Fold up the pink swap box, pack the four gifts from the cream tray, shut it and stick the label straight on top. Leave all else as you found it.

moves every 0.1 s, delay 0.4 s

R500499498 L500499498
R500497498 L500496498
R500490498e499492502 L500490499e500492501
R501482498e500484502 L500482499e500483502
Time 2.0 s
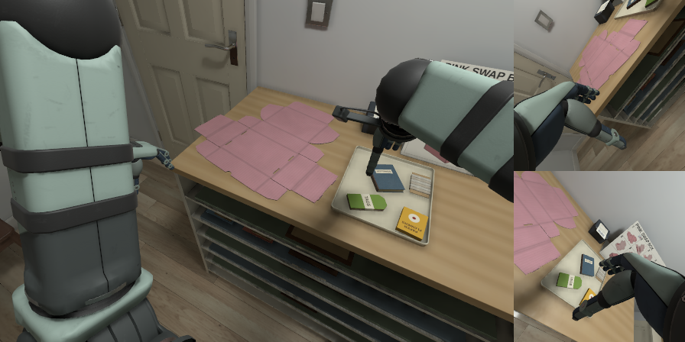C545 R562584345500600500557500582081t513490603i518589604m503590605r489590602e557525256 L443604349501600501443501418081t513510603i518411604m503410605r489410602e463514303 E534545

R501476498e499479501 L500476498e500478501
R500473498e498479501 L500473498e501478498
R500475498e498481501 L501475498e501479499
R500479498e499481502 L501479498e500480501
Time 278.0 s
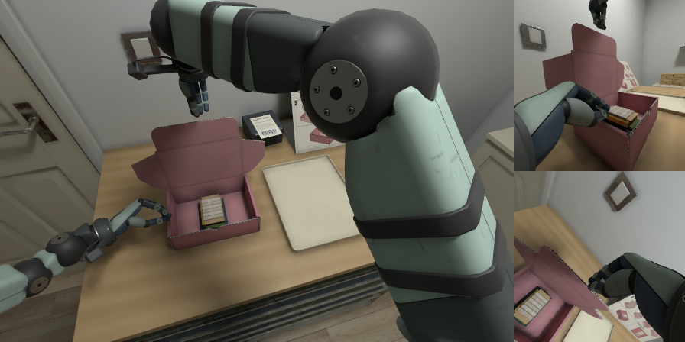C549 R469580364503599486475514596000t512534605i518541605m503541605r489542602e522524292 L447634331586549510485544412000t512462603i518456606m503459605r490459601e382583252 E486549

R503510491t501508497i499493497m500498501r500496500
R503512491500500499500 Lm500501499
R503514491506500501500
R503516492513500503500t501507498i500501500m500505502r500502500
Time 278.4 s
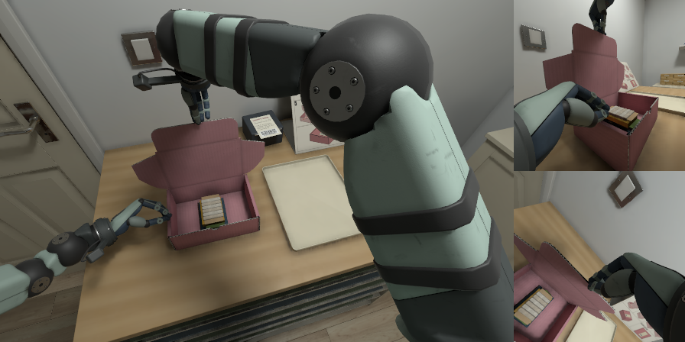C549 R469585363503599486475514596000t512533605i518541605m504538603r489542602e522526295 L446634332586549510485545412000t512462603i518456606m503459605r490459601e382583253 E486549

R504520489516500504500e515489496
R504524488515500504500t501510497i500497499m500502502r500499500e511492497
R503525489515500503500e504495496
R503520490515500503500
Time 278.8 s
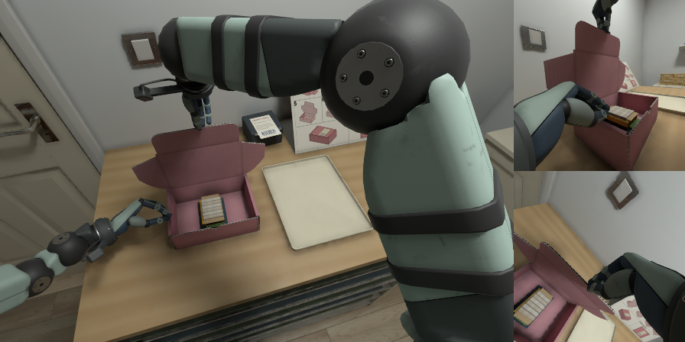C549 R470586361501600494476506597000t512531605i517537604m504535602r489539602e525522294 L446634332586549511485545412000t512462603i518456606m503459605r490458602e382584254 E486549

R503518489513500504500
R503518489512500504500
R503518490510499503500
R502518493508499502500 L501508499
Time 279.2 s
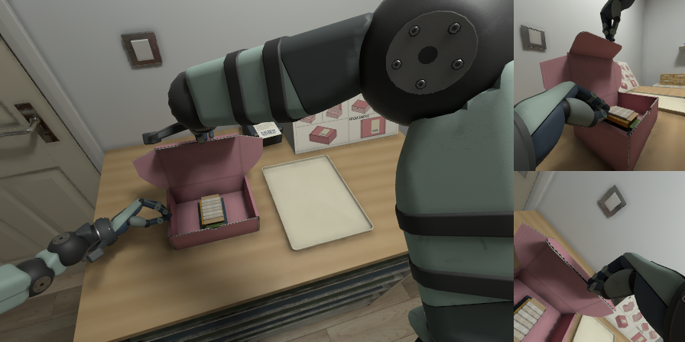C549 R471592357496599515476485596000t512532605i518539604m504536603r489539602e529518291 L446634332586549511485545412000t512462603i518456606m503459605r490459601e382584253 E486549

R502519495507500502500
R501516497506500501500
R501497498500500500500t501507498i499500500m500504501r500504500
R501477499495500499500
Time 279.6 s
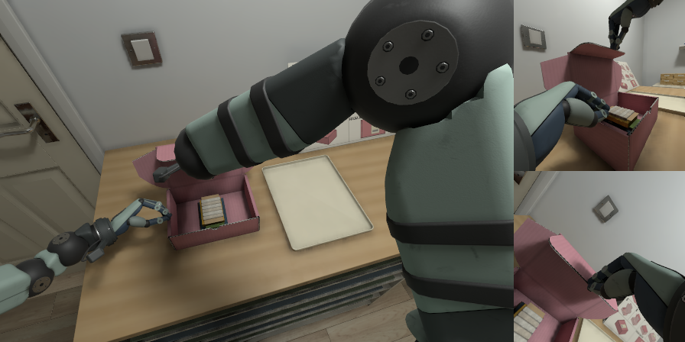C549 R472600352491594534477465591000t512532605i519539604m504536603r489538602e526518289 L446634332586549511485545412000t512462603i518456606m503459605r490459601e382584253 E486549

R501467503492499498500t501508498i499498500m500503501
R502467507491498497500t501511496i499495498m499500500
R508467509493492498500t501512496i499494498m500499500
R513470508497487499500t502512495i499493497m500498499
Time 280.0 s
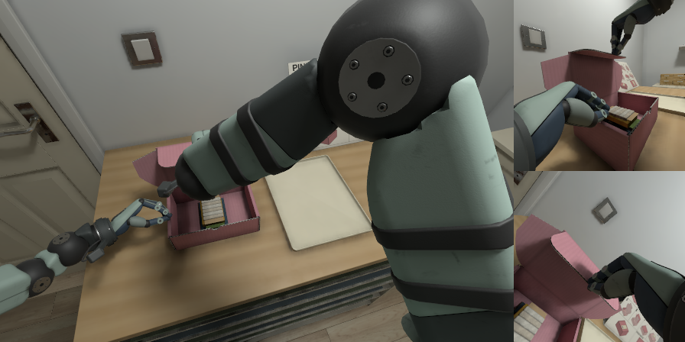C549 R472601351490592537477461589000t512533605i518540605m504538604r489540602e523520288 L447634332586549510485545412000t512462603i518456606m503459605r490459601e383584253 E486549

R511482505499491500500t502512495i499492497
R505494502
hold
Rt501504498i499498499m500500501
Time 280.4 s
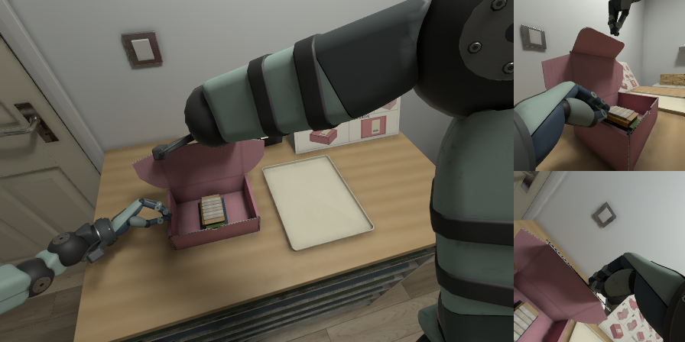C549 R473588353492596527471471591000t512536604i518542605m503540604r489542602e535514286 L447634332586549510485545412000t512462603i518456606m503459605r490459601e383584253 E486549

Rt501500500i499500500m500501501
Rt501501499
hold
R508500503501496501500 L500505499
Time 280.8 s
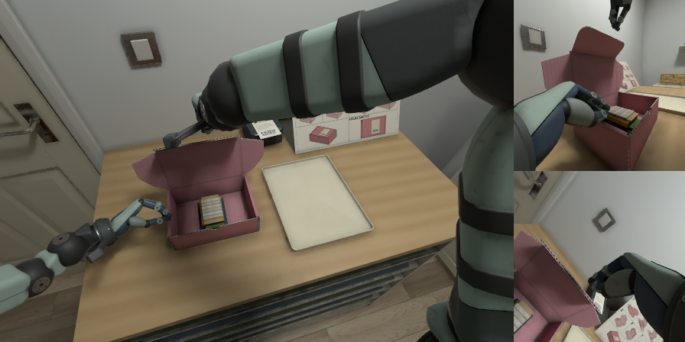C549 R475584354490596526464472589000t512536604i518541605m503540604r489542602e541512286 L446634332586549511485545412000t512462603i518456606m503459605r490459601e382584253 E486549

R520501507502488502500t500503499i500498499 L499501499
R531502510503484503500 L498496500
R535502510503482503500 L498492500
R534501508503482503500 L497488499
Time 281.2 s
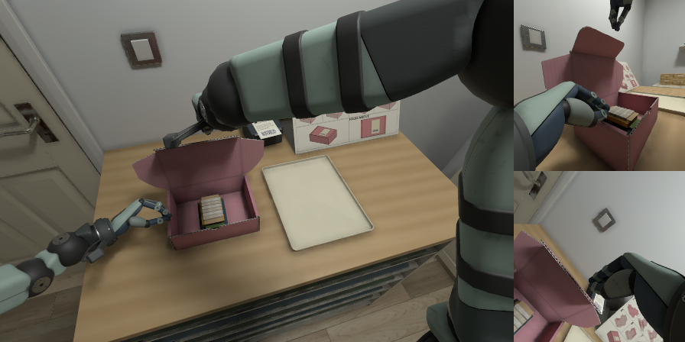C549 R476584354489596526463472589000t512534604i518542605m503541605r489542602e541512286 L446634332586549510485545412000t512462603i518456606m503459605r490459601e382584253 E486549

R532500507503482503500 L492488498
R532501508503482502500 L487488499
R532502509503482502500 L483489500
R530504510502483504500 L481489501
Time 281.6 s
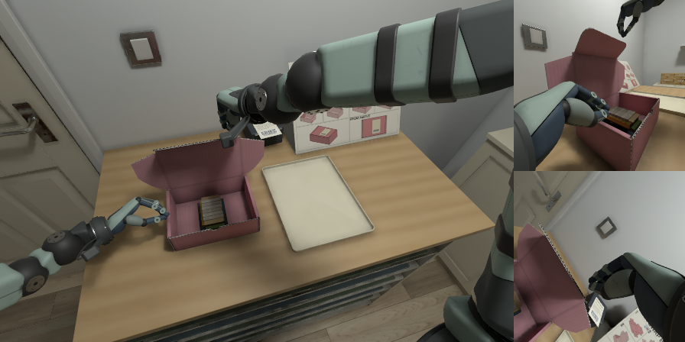C549 R488585357480594526444467576000t512534604i518542605m503541605r489542602e561514289 L445632331586550510485543411000t512462603i518456606m503459605r490458602e382582250 E486549

R528506509500485505500 L481489501t501499499
R525510507496490507500 L481488501
R519514504491495510500 L481488500
R515518502488498512500 L480488500e498499494
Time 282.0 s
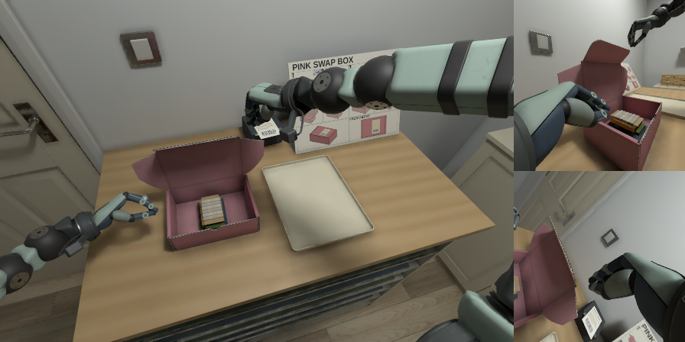C549 R501585361469592523427462557000t512534604i518542605m503541605r489542602e581523292 L439627331586550510485543411000t512462603i518456606m503459605r490458602e380579248 E486549

R513519502487499513500 L481489500e498500495
R514520503486499513500t501503499 L483490503e500501499
R514520503486498513500 L487491509
R513519502487498513500 L491493515
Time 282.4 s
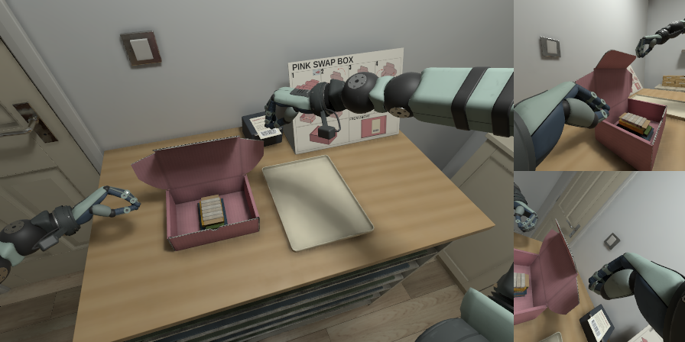C549 R510590364455589510426457551000t512534604i518542605m503541605r489542602e592534295 L430622332586550510485543411000t512462602i518456606m503459605r490458602e379577245 E486549

R514520502487499512500 L493494518
R511521506487499512500 L494494519
R505523511486499513500 L494495519
R500526517486499513500 L494495520
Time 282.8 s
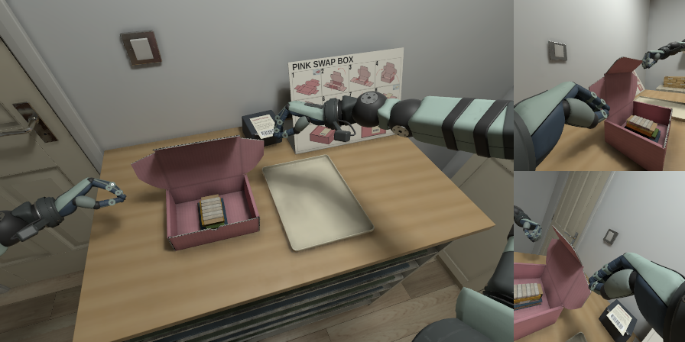C549 R515599365439578491433454558000t512535604i518542605m503541605r489542602e597547300 L423618335586550510485543411000t512462602i518456606m503459605r490458602e378577244 E486549

R494528523487499513500 L494495520
R494524518490499510500 L495495515
R497513507 L498497506
hold
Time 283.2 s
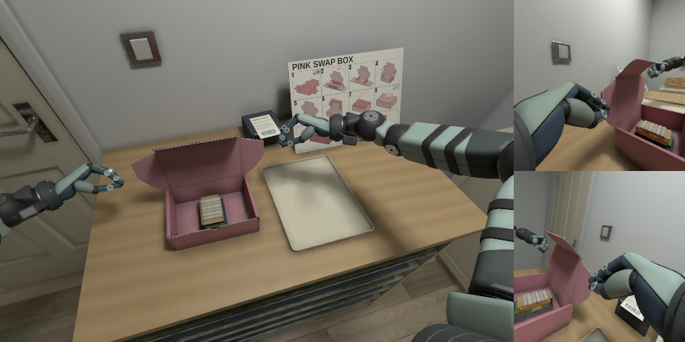C549 R518608369426562475440455567000t512535604i518542605m503541605r489542602e597562305 L420616344586550509485543411000t512462602i518456606m503459605r490458602e381579251 E486549

hold
R501499497500500500500
hold
hold
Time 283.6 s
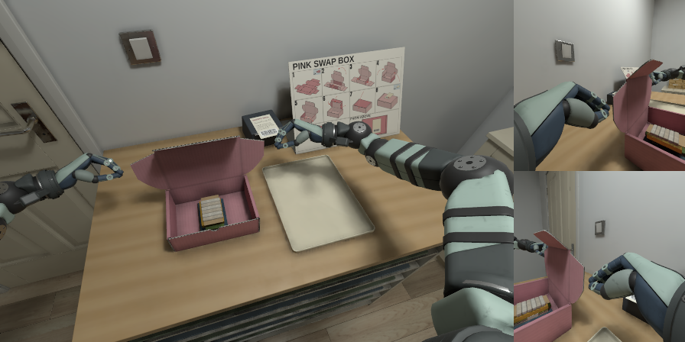C549 R516615374420550467444457571000t512535604i518542605m503541605r489542602e589579311 L418615349586550509485543411000t512462602i518456606m503459605r490458602e384580255 E486549

hold
R500498498
R499497497 L500498497
R499498496 L500498497
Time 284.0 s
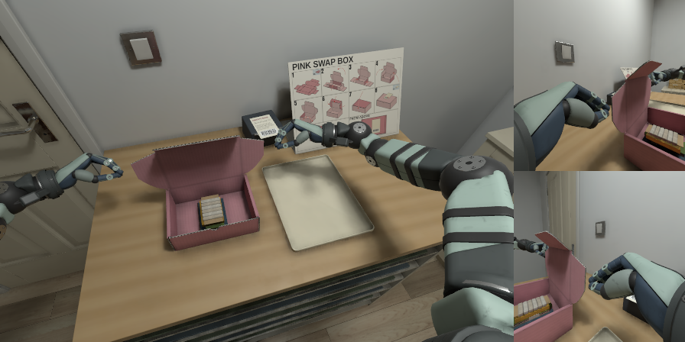C549 R516615375420550467444457571000t512535604i518542605m503541605r489542602e589579312 L418614349586550510485543411000t512462602i518456606m503459605r490458602e384580256 E486549

hold
hold
hold
R491500498 L508499501
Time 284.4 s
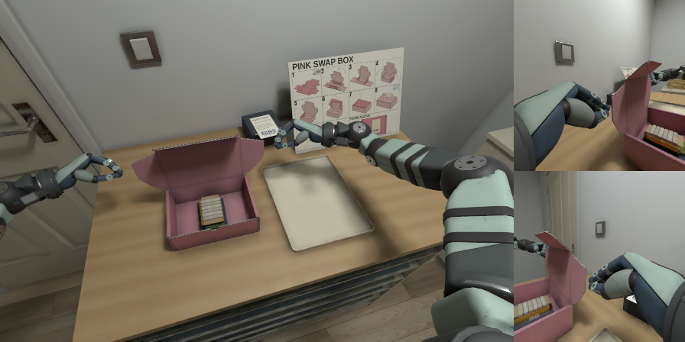C549 R516615374420550467444457571000t512535604i518542605m503541605r489542602e589579312 L418614349586550510485543411000t512462602i518456606m503459605r490458602e384580256 E486549

R482501496 L515499503
R481500495 L517499503
R486499495 L514500501
R491499493 L512499498
R494499491 L509498496
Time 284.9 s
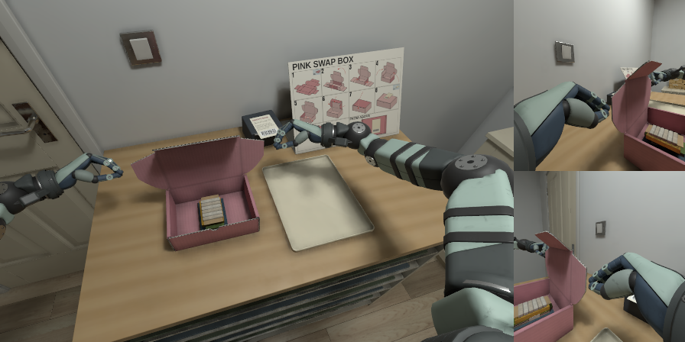C549 R514615374420550467444457571000t512535604i518542605m503541605r489542602e588579312 L419614349586550510485543411000t512462602i518456606m503459605r490458602e384580256 E486549

R497499490 L508499493
R497499487 L509499491
R496499485 L511499489
R496499483m500502501 L513499487
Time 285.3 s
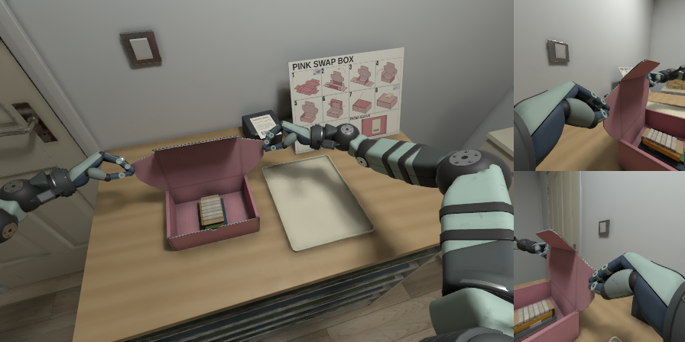C549 R508615372420550467444457571000t512535604i518542605m503540605r489542602e587577313 L425614350586550510485543411000t512462602i518456605m503459605r490458602e385579257 E486549

R495499482500500500500i500499500 L514499487500499500500
R494500483500502500500 L515500488500497500500
R493500483500504500500 L515500489499496500500i500501500
R492500484499504500500e508497494 L515500491499496500500
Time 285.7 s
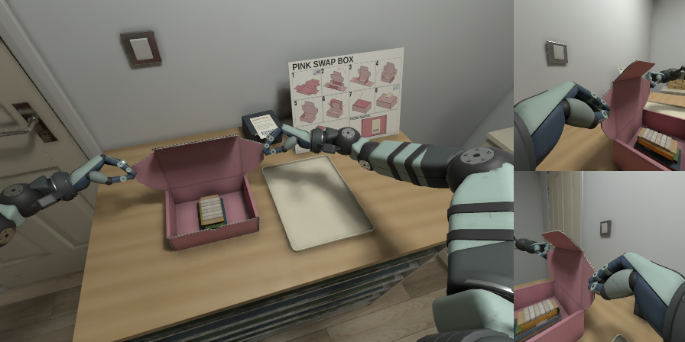C549 R508615368420550468445457571000t512534604i518541605m504538603r489542602e590574311 L427614347586550510486543411000t512463602i518457605m503461603r490458602e383577254 E486549

R491500485499505500500 L515500492500496500500m500498501
R490500486500505500500 L516500493500496500500
R488499488500504500500 L516500496500496500500
R486499490500503500500 L517500498500497500500
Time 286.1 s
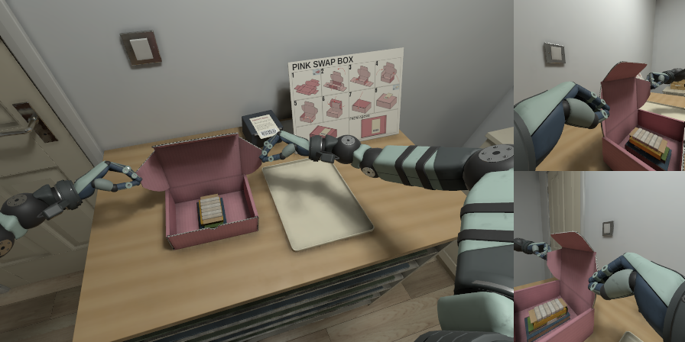C549 R506615362419550471447457573000t512534604i518542605m504538603r489542602e593571309 L432614342585550514489543410000t513463602i518456606m503461604r490458602e380574250 E486549

R485499492 L517500500
R484500494 L516500502
R486500496500499501500 L513500503500502500500
R492500498500498500500 L507500502
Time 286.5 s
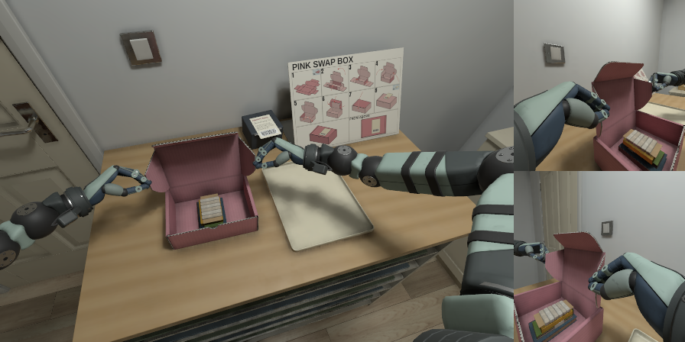C549 R501615357417550477453457577000t512534604i518542605m504539604r489542602e596569307 L438614340584550519495543410000t513463602i519456606m503460604r490458602e380573247 E486549

R507499501500498500500 L493499497t500498500
R522499503 L480499492500501500500i499502499e495504488
R528499507500497500500 L472499493501503500500
R527499511501494500500 L471499497501506500500
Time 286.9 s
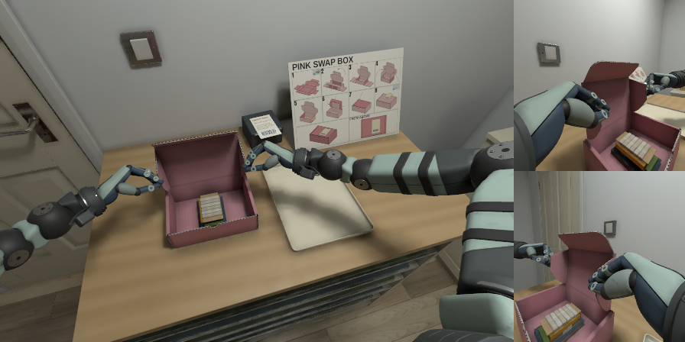C549 R496615355416550477453457577000t512534604i518542605m504540604r489542602e593569309 L444614341584550520496543410000t513463602i519456606m503460604r490458602e381572250 E486549

R528500515500493500500 L469499500500507500500
R528501516500494500500t501504499i499497499 L469500501499507500500m500501500
R518500509500496500500 L480500499
hold
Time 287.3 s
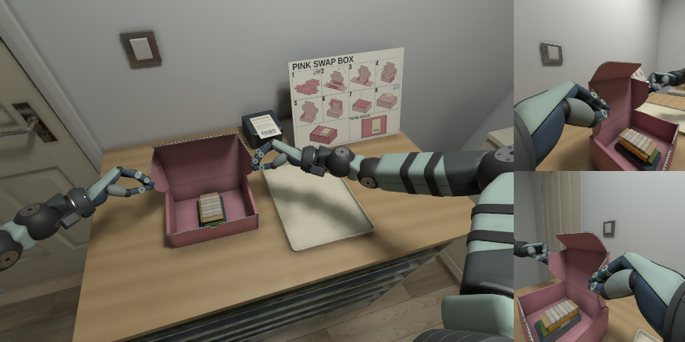C549 R502615356417550474451457576000t512534604i518542605m504540605r489542602e596569307 L438614339585550517493543410000t513462603i518456606m503459605r490458602e379573247 E486549

Rt500503499i500498499
hold
R500499500 L500499501t500499499
R499499505t500496501i501507502m500507502r500507502 L498499507t500507501i500495501m500493501r499493501
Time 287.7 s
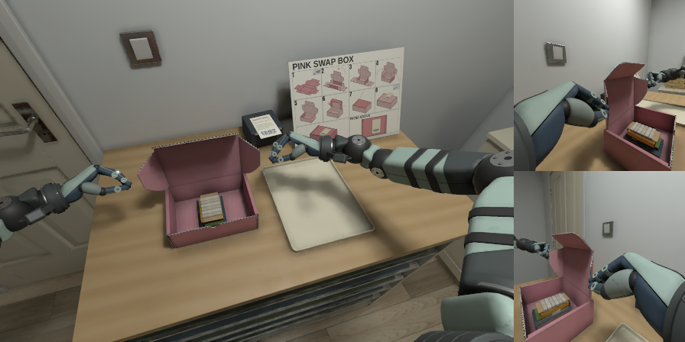C549 R513615362420550467444457571000t512534604i518542605m504541605r489542602e596572307 L426614339586550509485543411000t512462603i518455606m503459605r490458602e380575247 E486549

R497499510t500483501i502523503m500518502r500518502 L497499513t500522502i501482502m499483502r499483502
R496499511t501474501i502527502m500525501r499526500 L496498515t500531501i501472501m499473502r500474500
R497498511t501477499i500525499m500519499r501520499 L495498515t500526500i500479499m500476499r501480499
R497498511t501486499i499516498m500515499r501511499 L495498514t500515499i499488498r501489499
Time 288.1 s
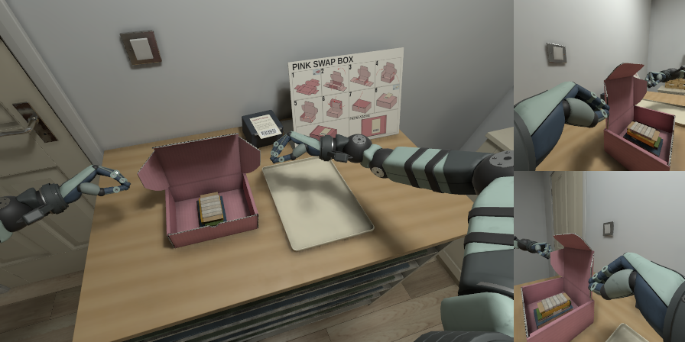C549 R513615362420550467444457571000t512534604i518540605m504541605r489542602e596572308 L426614339586550510485543411000t512462603i518455606m503459605r490458602e380575248 E486549

R497498511t500495499i498508497r501507499 L496497514501499500500r500493499
R497499511t500498500i499503499 L500497510502500500500t500501500
R497499510 L503498505504500501500
R495498506502500501500 L505497503504500501500r500499500
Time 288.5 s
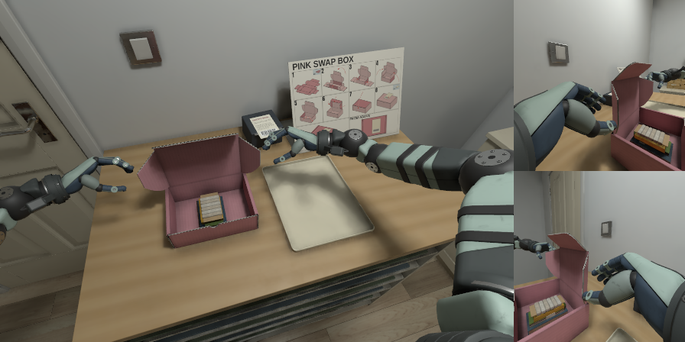C549 R511615367420550467444457571038t512512605i519564608m503563606r489565603e592574310 L424613346586550509485543411043t512489604i519432607m502435607r489435603e382577253 E486549

R494496502504500501500 L506497503504500501500
R493497500505500501500m500501500 L506497503505500501500
R493497500505500501500 L506497503505500501500
R493497500505500501500 L505497503504499502500
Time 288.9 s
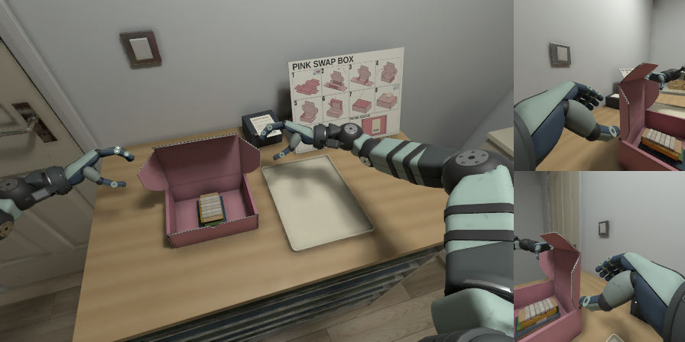C549 R510615372420550467444457571052t512507604i518572605m503571606r490572602e588577312 L423613351586550511485545412053t512494604i518428606m503429605r489428602e385579257 E486549

R493497500505500502500 L505497503504499502500
R493497500505500502500 L505497502504500501500
R493497500505500501500 L505497502503500500500
R494496499 L505497502502500500500
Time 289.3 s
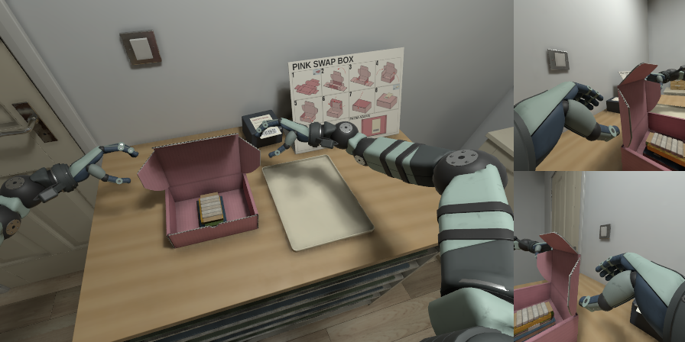C549 R507614374419550470445452568052t512507604i518572605m503571606r490572602e586578313 L425612353585550514484550415053t512494604i518428606m503429605r489428602e386579259 E486549

R495496499502500500500 L505497501
R495496499 L505497500
R495496498 L505497499
R495496497 L504497500
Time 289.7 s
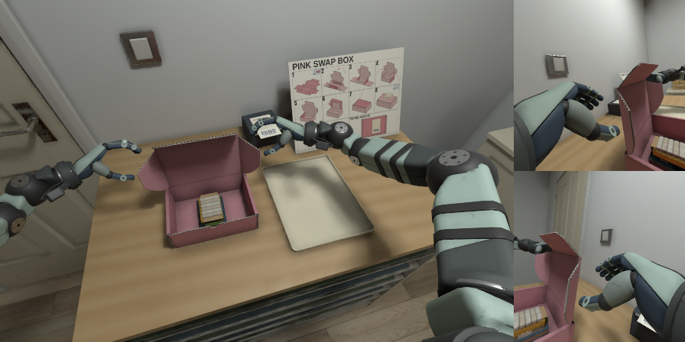C549 R503613374418551474446446564052t512507604i518572605m503572606r490572602e584579314 L427611355584551518484555418053t512494604i518428606m503429605r489428602e386579260 E486549

R496497497 L504497500
R497498498
hold
hold
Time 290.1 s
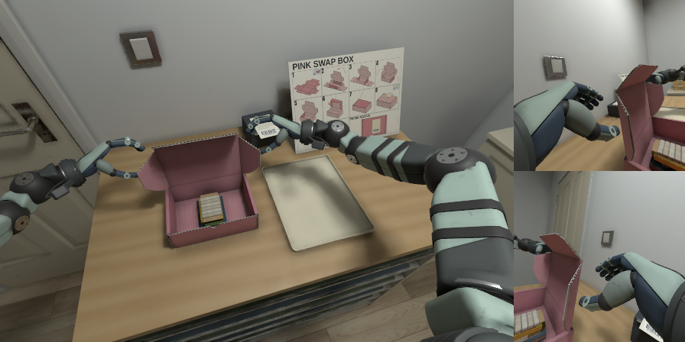C549 R501611375418551475446445563052t512507604i518572605m503572606r490572602e583578315 L430610355584551518484555418053t512494604i518428606m503429605r489428602e387579260 E486549

hold
R496496495 L507496498
R491494492 L513494497
R489495489 L515495495
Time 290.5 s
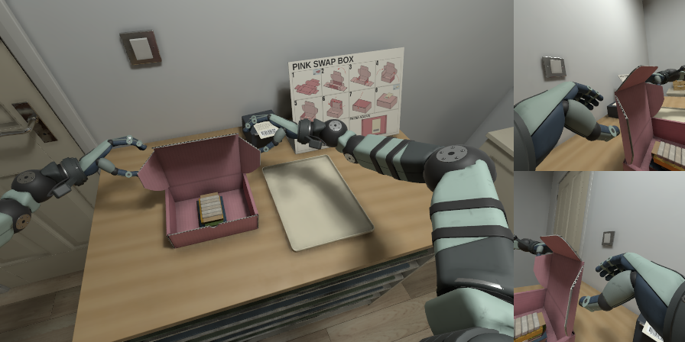C549 R500611374418551474446445563052t512507604i518572605m503572606r490572602e582577315 L430609356584551518484555418053t512494604i518428606m503429605r489428602e387578261 E486549

R489498487 L515498494
R489500487 L515500494t501499501
R488501488 L516500496
R486500491t501501500 L517500498
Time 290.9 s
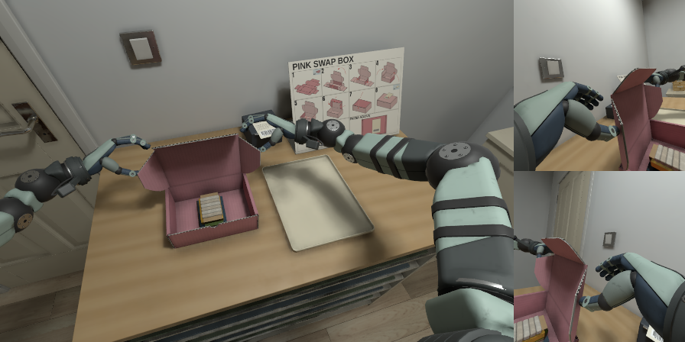C549 R497609372418551475446445563052t512507604i518572605m503572606r490572602e582575315 L434608355584551518484556418053t512494604i518428606m503429605r489428602e387577261 E486549

R487500492 L516501499t501498500
R493503488 L512504494t501498500
R499507485 L508506488
R502508484 L506506485
